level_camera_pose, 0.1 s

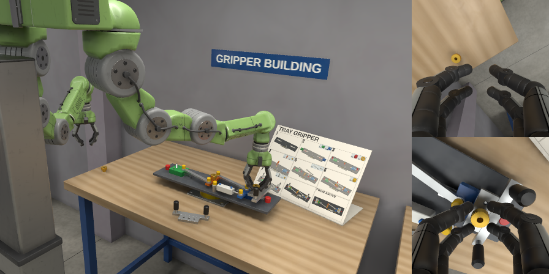R 220 580 1160, 0 100 0, 100 0 -9, 18, tips 18 -17 147, 18 17 147, -18 17 147, -18 -17 146. L -523 523 1425, 0 100 0, -92 0 -39, 23, tips 19 19 146, 18 -19 146, -18 -19 146, -18 18 146. Base. Camera 1534, 1 32 95, 100 -4 0
R555645540500600500600500491018t500500500i500500500m500500500r500500500 L369631606500600500408500461023t500500500i500500500m500500500r500500500 B500500500

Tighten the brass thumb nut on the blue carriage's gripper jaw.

R555645540500600500600500495018 Li500499500
